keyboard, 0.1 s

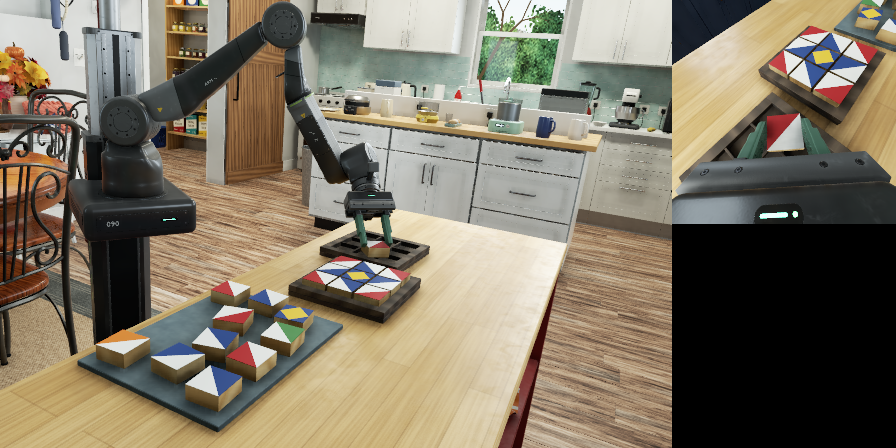R 121 367 1134, 19 69 -70, -97 1 -26, 49. Base. Camera 422, 2 28 96, 100 -8 0

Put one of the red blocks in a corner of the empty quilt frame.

> r8 x11
